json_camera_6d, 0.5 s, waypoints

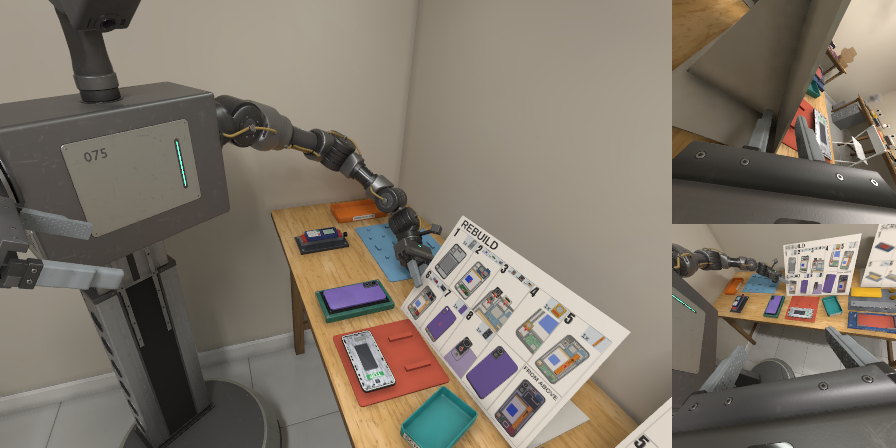R -278 32 428, 59 22 78, 67 41 -62, 110. L 230 158 986, 13 78 -61, -79 -29 -54, 32. Base. Camera 719, 2 -86 -51
{"right": {"position": [-0.278, 0.032, 0.428], "rotation": [0.455, -0.886, -0.093, 0.670, 0.409, -0.619], "gripper": 0.110}, "left": {"position": [0.230, 0.158, 0.986], "rotation": [0.596, -0.554, -0.582, -0.792, -0.287, -0.538], "gripper": 0.032}, "base": [0.000, 0.000, 0.000]}

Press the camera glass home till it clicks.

{"right": {"position": [-0.278, 0.032, 0.429], "rotation": [0.455, -0.886, -0.094, 0.670, 0.409, -0.619], "gripper": 0.110}, "left": {"position": [0.230, 0.160, 0.985], "rotation": [0.595, -0.559, -0.578, -0.793, -0.290, -0.536], "gripper": 0.029}, "base": [0.000, 0.000, 0.000]}
